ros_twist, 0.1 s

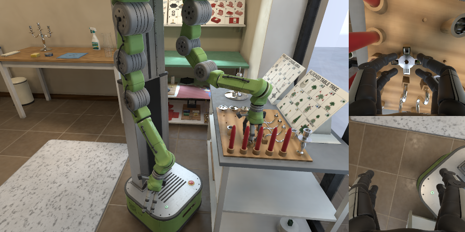R 171 -289 502, -20 -34 -92, -75 66 -8, 126, tips 18 -74 147, 18 74 147, -18 74 147, -18 -74 147. L 464 162 777, 0 0 -100, -69 72 0, 38, tips 19 27 147, 18 -27 147, -18 -27 147, -18 27 147. Base. Camera 742 -733 1379, -57 66 -49, 76 65 -1

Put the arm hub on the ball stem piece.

right_twist: {linear: {x: 0.000, y: 0.000, z: 0.000}, angular: {x: 0.00, y: 0.00, z: 0.00}}
right_gripper: {position: 0.126}
right_thumb: {thumb_x: 0.000, thumb_y: 0.000, thumb_z: 0.000}
right_index: {index_x: 0.000, index_y: 0.000, index_z: 0.000}
right_middle: {middle_x: 0.000, middle_y: 0.000, middle_z: 0.000}
right_ring: {ring_x: 0.000, ring_y: 0.000, ring_z: 0.000}
left_twist: {linear: {x: -0.002, y: 0.001, z: -0.064}, angular: {x: 0.00, y: 0.00, z: 0.00}}
left_gripper: {position: 0.020}
left_thumb: {thumb_x: 0.000, thumb_y: -0.048, thumb_z: 0.000}
left_index: {index_x: 0.000, index_y: 0.048, index_z: 0.000}
left_middle: {middle_x: 0.000, middle_y: 0.047, middle_z: 0.000}
left_ring: {ring_x: 0.000, ring_y: -0.047, ring_z: 0.000}
cmd_vel: {linear: {x: 0.000, y: 0.000}, angular: {z: 0.00}}
